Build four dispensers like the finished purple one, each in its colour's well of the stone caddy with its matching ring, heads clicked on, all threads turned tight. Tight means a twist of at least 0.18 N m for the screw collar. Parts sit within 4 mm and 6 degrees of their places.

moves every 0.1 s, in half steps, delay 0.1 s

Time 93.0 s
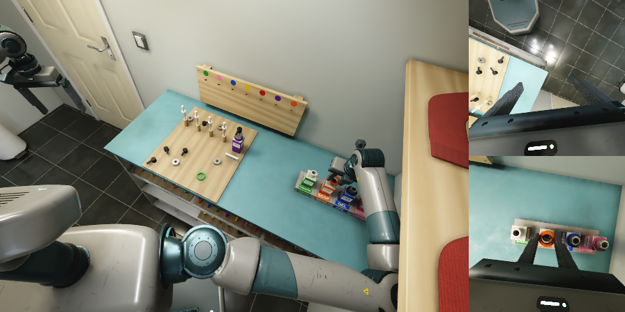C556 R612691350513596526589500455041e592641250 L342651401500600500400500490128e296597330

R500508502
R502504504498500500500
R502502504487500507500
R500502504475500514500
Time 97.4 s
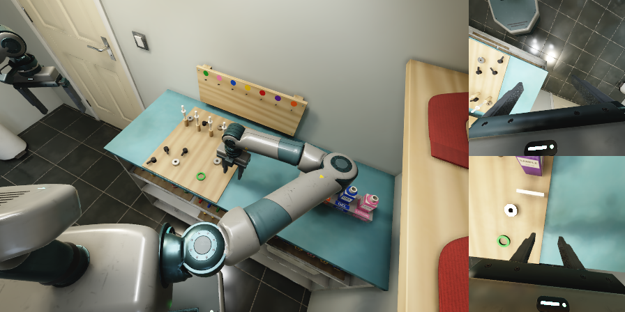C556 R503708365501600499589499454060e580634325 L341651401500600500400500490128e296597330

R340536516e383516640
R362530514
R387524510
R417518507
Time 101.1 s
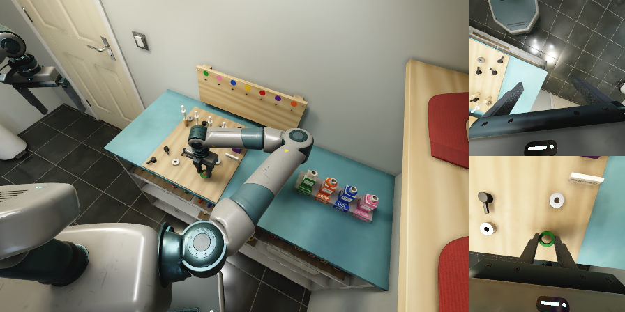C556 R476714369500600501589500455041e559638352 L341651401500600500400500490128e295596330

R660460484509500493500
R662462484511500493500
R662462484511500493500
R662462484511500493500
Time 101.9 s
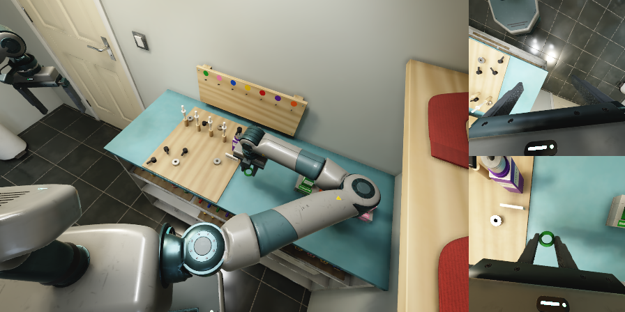C556 R527701365505599512589501454041e590634304 L342651401500600500400500490128e296597330

R664462485513500491500
R664462485511500491500e513512375 Le504500504
R664462485511500493500e506516386
R662462484511500493500e501518398
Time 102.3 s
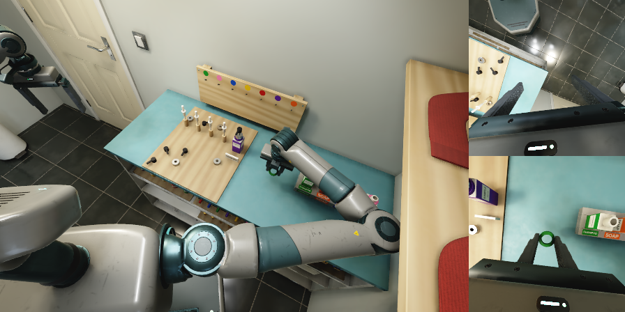C556 R554695363509598519589501454041e594635280 L342651401500600500400500490128e296597330

R656464484511502493500e498516413
R646466483509502493500e496512431
R624478485507500495500
R602492487504500496500
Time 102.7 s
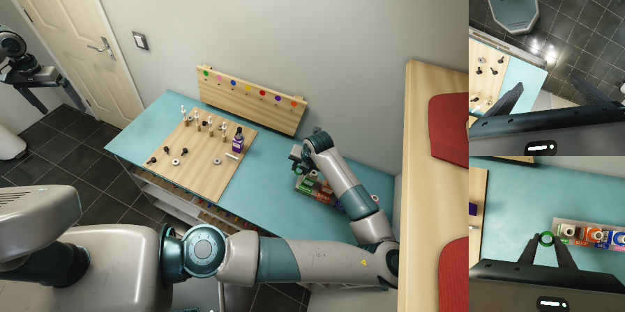C556 R579690361512596524589501454041e594638264 L342651401500600500400500490128e296597330

R569506492
R539514495
R516512495
hold
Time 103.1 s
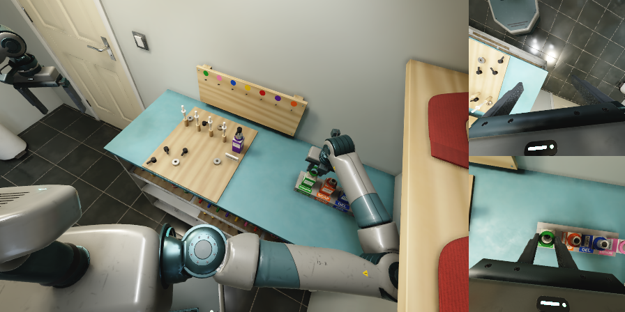C556 R593690360513596526589500454041e594638259 L342651401500600500400500490128e296597330

hold
hold
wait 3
R496496500
hold
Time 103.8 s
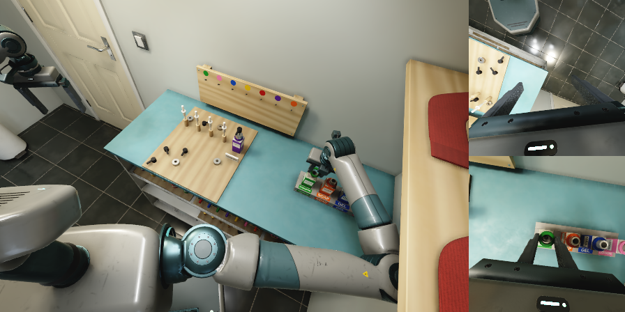C556 R594691360513596526589500454041e593638258 L342651401500600500400500490128e296597330

hold
hold
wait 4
R496500496
R496504496
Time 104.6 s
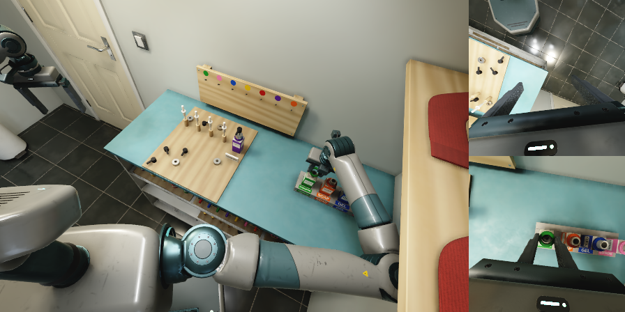C556 R593691360513596526589500454041e593638259 L342651401500600500400500490128e296597330

R496508498
R498506502
R502504504496500502500
R502502504485500507500
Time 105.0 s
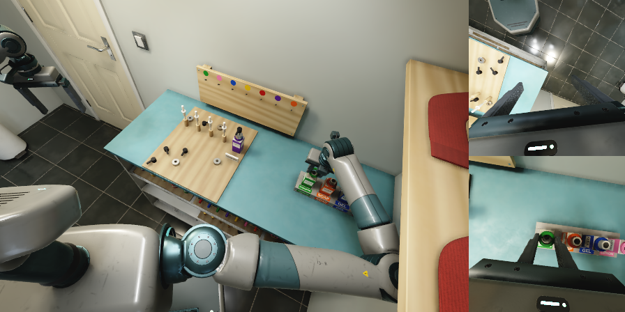C556 R593692360513596526589500454041e593638258 L342651401500600500400500490128e296597330

R500504502473500514500
R498504500464500519500
R498506498460500520500
R496506498469500515500
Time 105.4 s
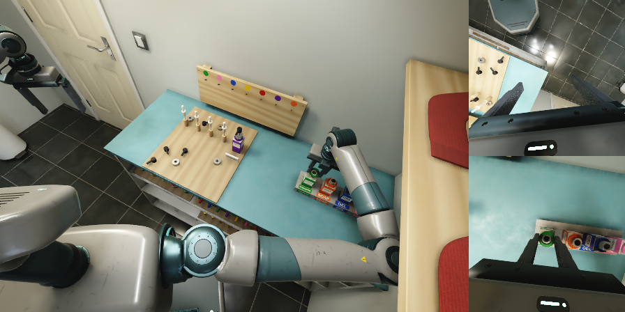C556 R594694361506599511589500454041e594636267 L342651401500600500400500490128e296597330

R496508496
R497510494492500503500
R497510494
R498510496
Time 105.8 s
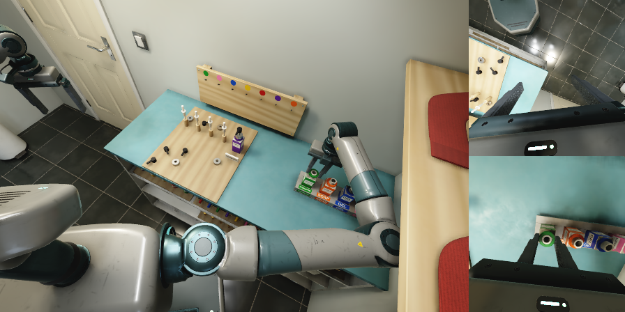C556 R593695361500600500589500454041e594635275 L342651401500600500400500490128e296597330

R498510498
R498510500
R498510500
R498506498
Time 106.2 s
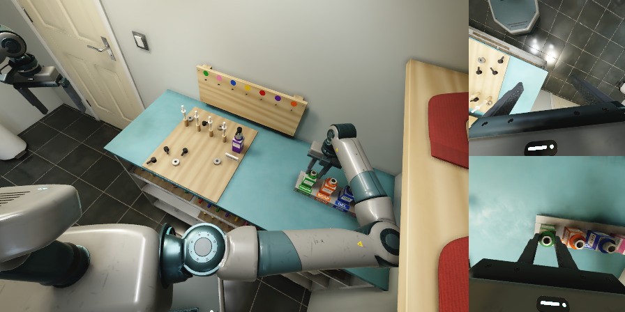C556 R593697361500600500589500454041e594635275 L342651401500600500400500490128e296597330

hold
R498500496
hold
hold
R498498498500500500513
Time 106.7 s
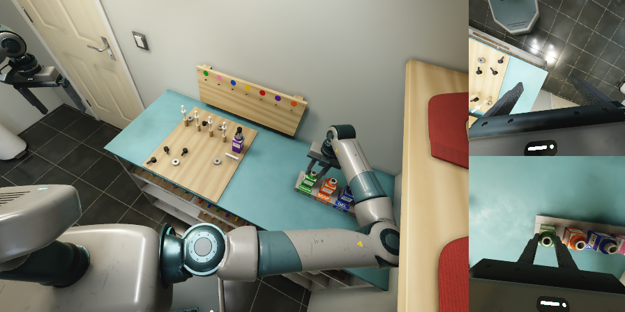C556 R593698360500600500589500454041e594635275 L342651401500600500400500490128e296597330

hold
hold
hold
R496490500
R494466501500498500500
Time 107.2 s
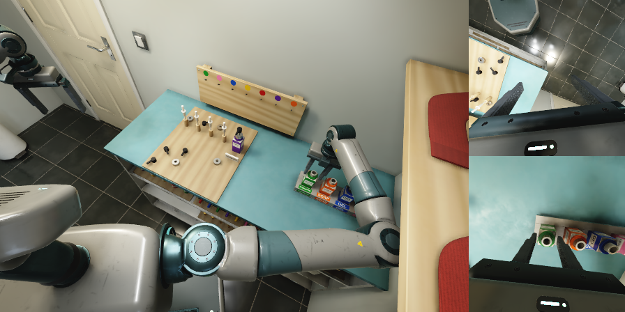C556 R593698360500600500589500454054e594635275 L342651401500600500400500490128e296597330

R485438509502494498500
R462414525506486499500
R432408544510476497500
R400422565517460493500
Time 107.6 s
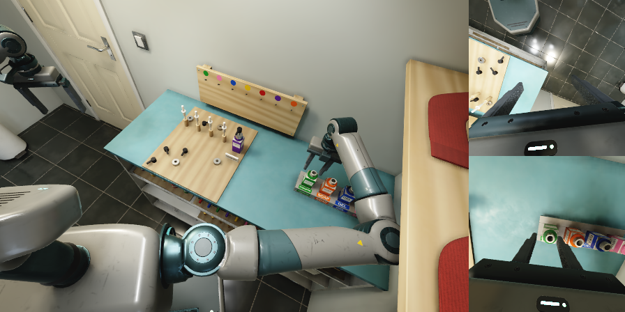C556 R589687364501600503592501460054e594634278 L342651401500600500400500490128e296597330

R378444583521446492500
R363464592527434494500
R355478597528428497500
R351484597530426501500
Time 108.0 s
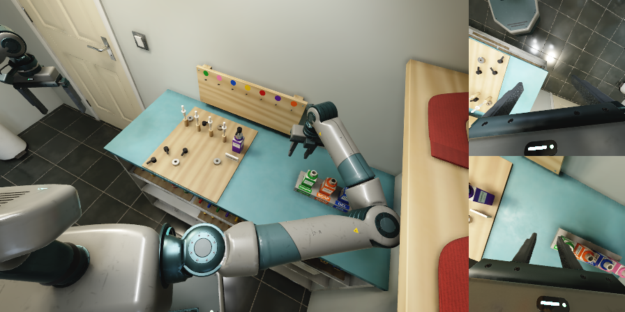C556 R571680377502599514599500487054e593633286 L341651401500600500401500490128e296597330

R347486597532426503500
R345486596532426507500e483490573 Le502502502
R343486598531426511500
R343484596531426513500
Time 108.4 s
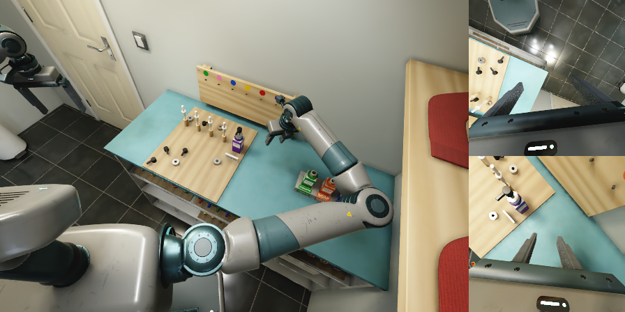C556 R544678395490595530594500533054e591631300 L342651401500600500400500490128e296597330

R343484594529426517500
R343486592526426518500
R341484592526426522500
R341484590524426524500e448504610
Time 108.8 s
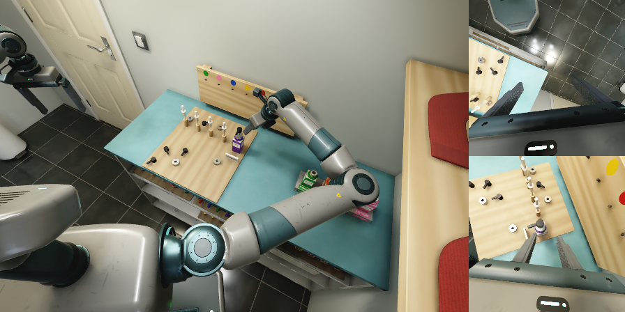C556 R519676410467588534573500568054e585631315 L342651401500600500400500490128e296596330

R341484588522426526500e437508619
R342484586520428528500e424510626
R342484584515428530500e407520636
R342482582513428531500
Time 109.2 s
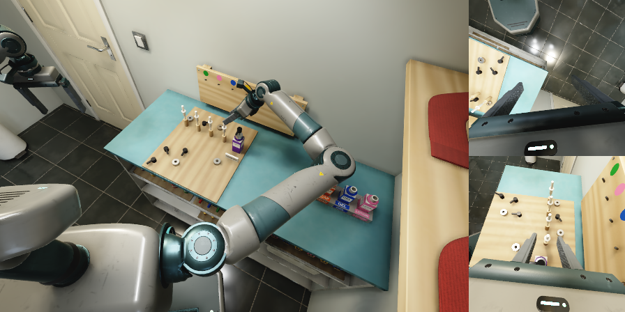C556 R497675422445580526544501590054e578632329 L342651401500600500400500490128e296596330

R346484579509430531500
R353490575508440527500
R365502568506452523500
R391520554505466516500
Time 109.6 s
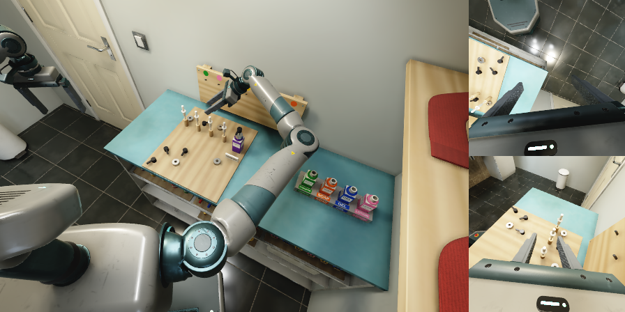C556 R470673437426568503505501600054e553638357 L341651401500600500400500490128e295596330

R422536537503480510500
R456540520502490504500
R479532510
R492520503
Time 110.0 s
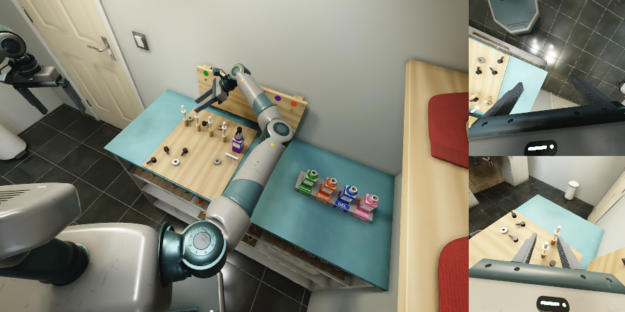C556 R460678442424564496495500600054e542641364 L341651401500600500400500490128e295596330

hold
hold
hold
hold
hold
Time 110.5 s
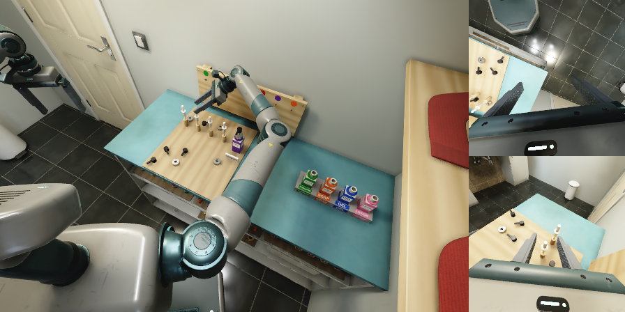C556 R460680443424564496495500600054e541643365 L341651401500600500400500490128e295596329

hold
hold
R502496496
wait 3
R500520496
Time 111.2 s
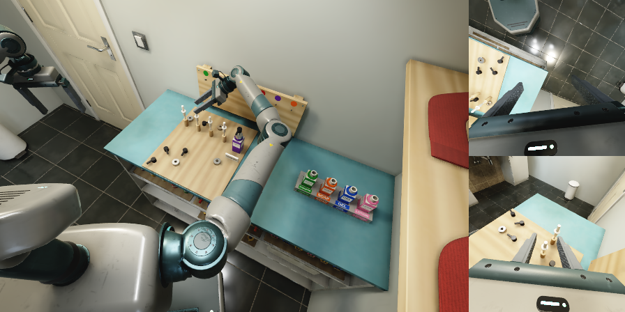C556 R460680442424564496495500600054e541643365 L341651401500600500400500490128e295596330

R502544496
R502558496
R502558496
R500538496
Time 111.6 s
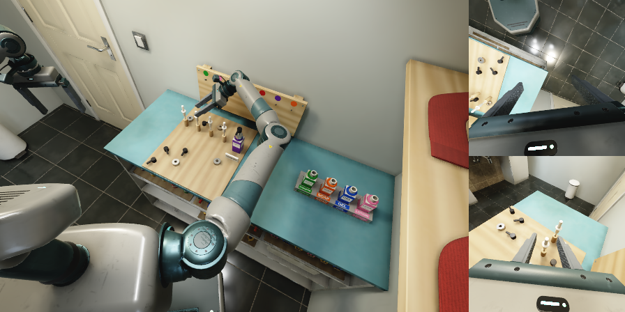C556 R460688442424564496495500600054e541647364 L341651401500600500400500490128e295596330

R498522496
hold
hold
R500498498
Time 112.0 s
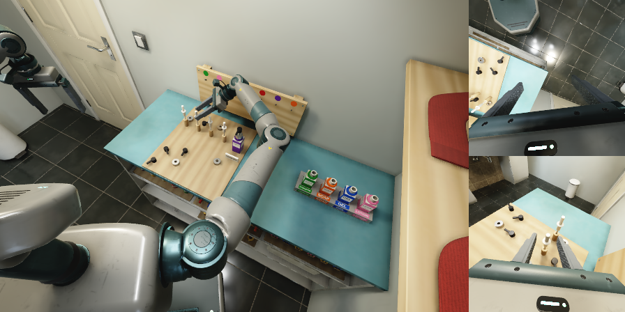C556 R460691442424564496495500600054e541648364 L341651401500600500400500490128e295596330

hold
R500498498500500500460
R500498498500500500460
R500498496500500500460
R500498496500500500490
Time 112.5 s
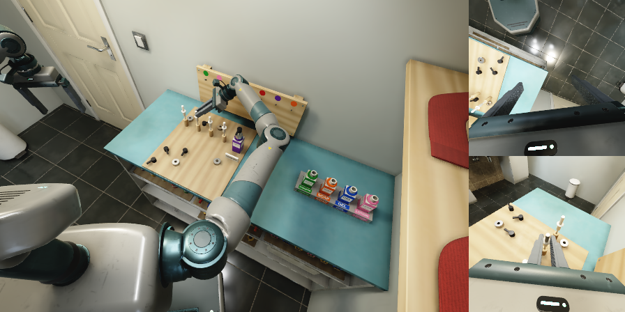C556 R460691442424564496495500600010e541648364 L341651401500600500400500490128e295596330

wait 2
R500494498500500500497
R500472498500500500497
R500444498500500500497
R500418498500500500497
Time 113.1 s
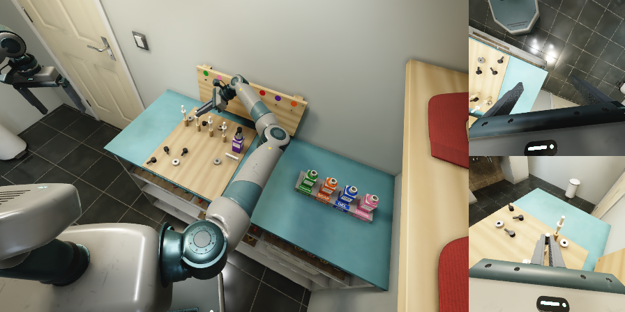C556 R460689442424564496495500600010e541647364 L341651401500600500400500490128e295596330

R501406494500500500497e498452504
R510408479e515452493
R522416458500504500500
R545434424500510500500
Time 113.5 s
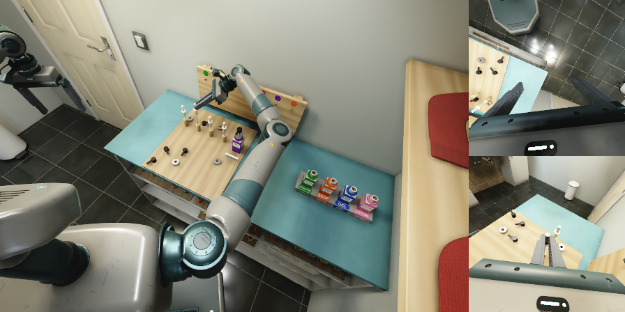C556 R460677442424564496495500600010e542641364 L341651401500600500400500490128e295596330

R568454392500516502500
R586470371500526502500
R595480362500536502500
R601484360500544500500
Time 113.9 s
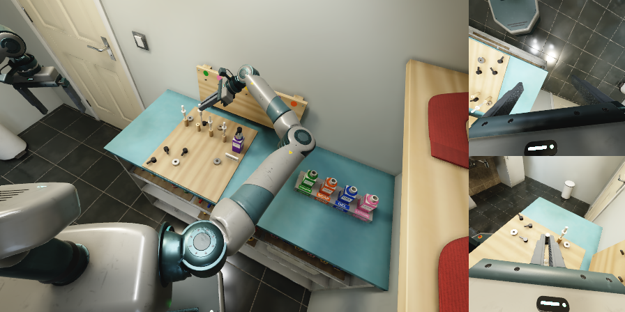C556 R472668425424565505506500600010e567637344 L341651401500600500400500490128e295596330

R605486363498548502500
R609488365498550502500
R612488370498552502500
R618488372500552500500
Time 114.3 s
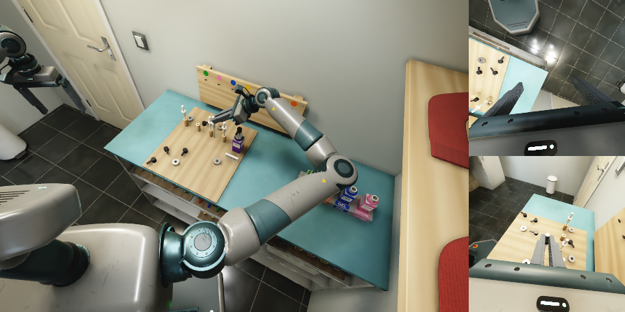C556 R489666404428564525533500594010e586635312 L342651401500600500401500490128e295596330

R624488377500554500500
R627488381500554500500e539488287
R631486385498554500500
R634486390498552502500
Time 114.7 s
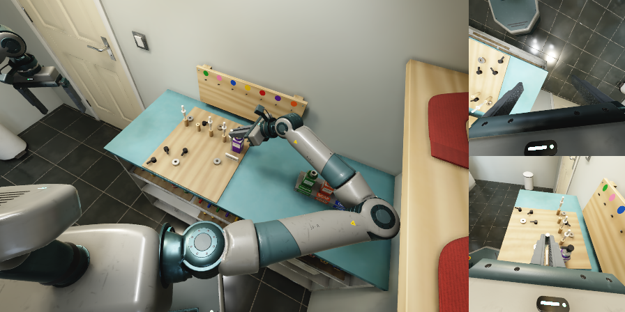C556 R507664387437564544557499582010e594633285 L342651401500600500400500490128e295596330

R640486392498552502500
R646488397500552500500e468498300
R649486401500554500500e455500313
R653486407500554500500e447504333
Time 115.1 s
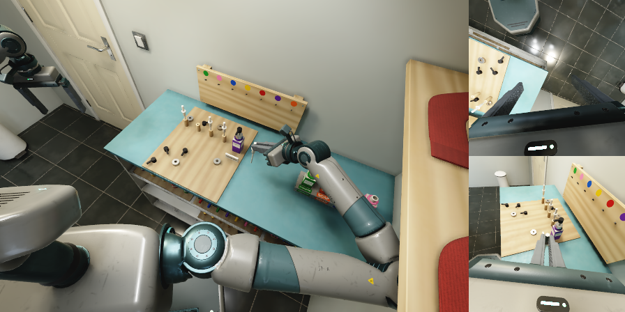C556 R532662368455564562581500559010e590632243 L342651401500600500400500490128e296597330

R659486412498554500500e442498346
R662486416498554498500e440496366
R666488421498554498500e442494388
R669486425500554498500e444490407
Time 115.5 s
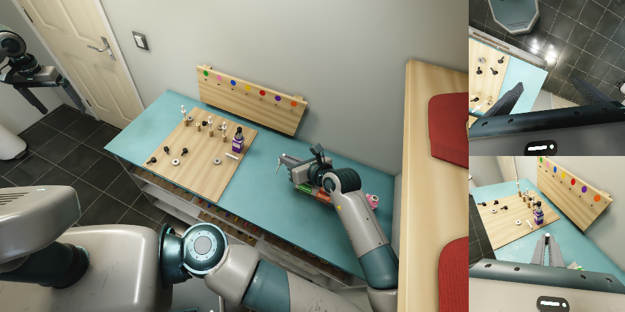C556 R558660354475564573595500532010e581632220 L342651401500600500400500490128e296597330

R673486431500554500500e453490425
R677488436500554500500e461482444
R678486440500556500500e470480459
R680486446500556498500e480472476
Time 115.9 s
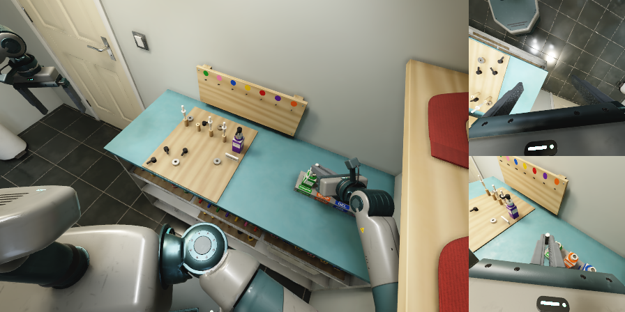C556 R583659345495564577600501506010e575631210 L341651401500600500401500490128e296597330

R681486450498556498500e491474489
R683486456500552498500e501468506
R682486462500550498500e511474517
R677486470500542498500
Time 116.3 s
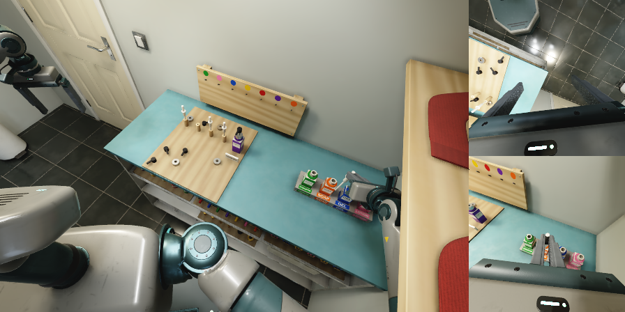C556 R612657337518564574597501476010e572628207 L342651401500600500400500490128e296597330

R667488475500534498500
R644498481500524498500
R616508486
R577516493500508498500
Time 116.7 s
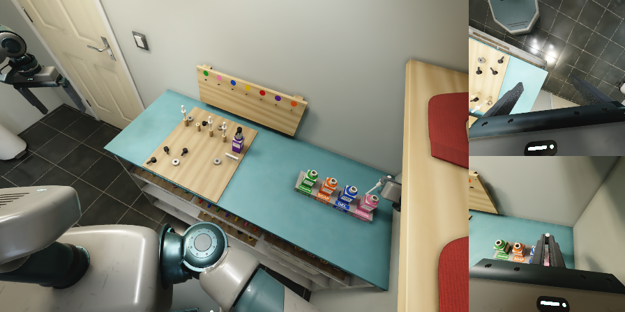C556 R639655332532564569591501458010e576625212 L342651401500600500400500490128e296597330

R544520498
R520514500
hold
hold
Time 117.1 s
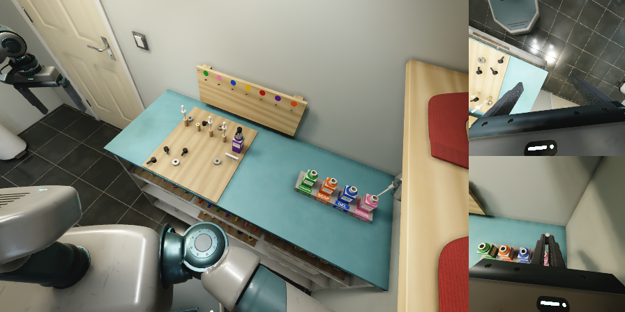C556 R649659332535564568589500455010e578627216 L342651401500600500400500490128e296597330

hold
R498498498
hold
R496498498
hold
Re502506502
R496496498
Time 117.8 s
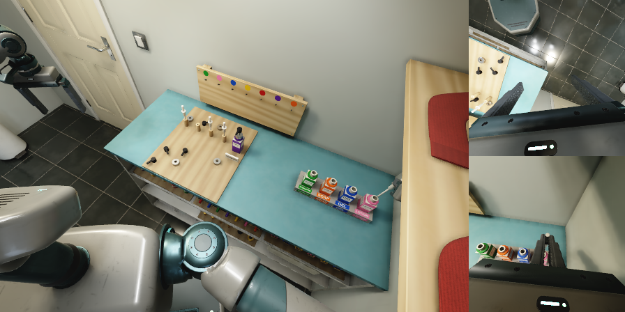C556 R650659332535564568589500454010e578627216 L342651401500600500400500490128e296597330

hold
hold
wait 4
R498520498
R498542498
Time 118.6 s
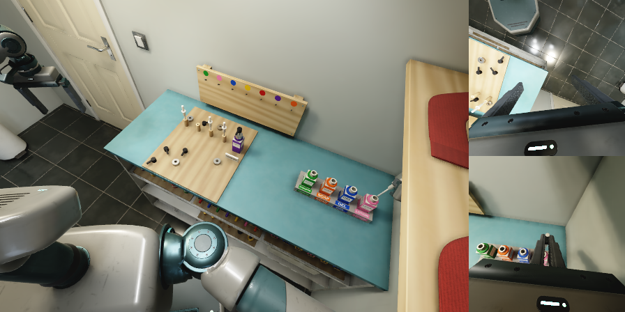C556 R649659332535564568589500454010e578627216 L342651401500600500400500490128e296597330

R498566498
R498578496
R498584496e502534500
R498586496e502536500
